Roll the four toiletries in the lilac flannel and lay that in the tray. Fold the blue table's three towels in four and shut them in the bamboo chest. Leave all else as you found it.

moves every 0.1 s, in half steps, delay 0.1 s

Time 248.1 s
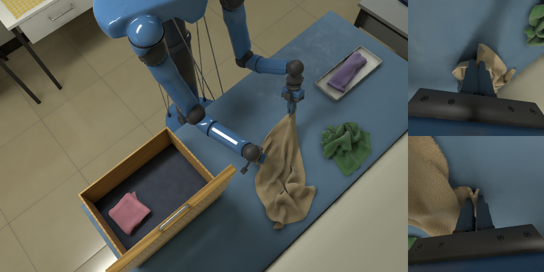C564 R543899410523594526413508548009e468848446 L582872457501588452573467440005e529859532

R505504497500500500495
R505504497
hold
R502504499
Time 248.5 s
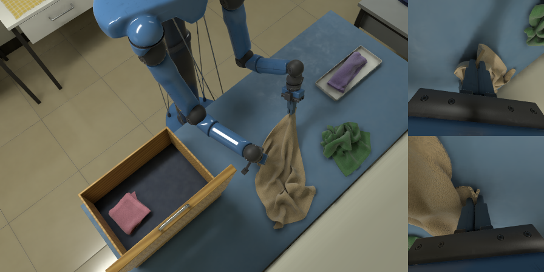C564 R544899409523594526413508548006e468848445 L582872457501588452573467440005e529859532

hold
hold
hold
R491484495495508496500 L500494494499504498500
R482464489491516495500 L497490489500506494500
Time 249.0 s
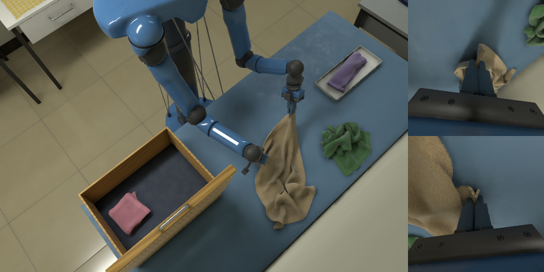C564 R544899409523594526413508548006e469847445 L582872457501588452573467440005e529859532

R478454488489518495500 L495488486502508494500
R478450490489518495500 L495486486502508494500
R478450490489516495500 L497486489500506494500
R478448488489516495500 L495484486500506494500
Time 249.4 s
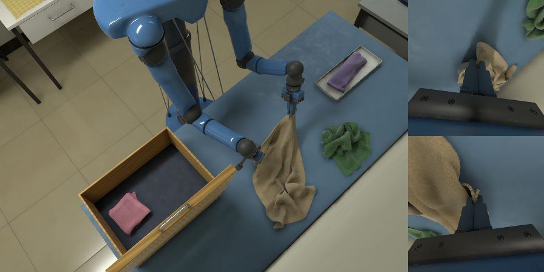C564 R540890407530594515420516558005e463852449 L581870454502588452568464436005e530859530

R480438484486516490500 L497460474496508491500
R481426480483516485500 L500434461494510484500
R479418480481516484500 L500420456493510481500
R478418482481516484500 L500418456491508481500
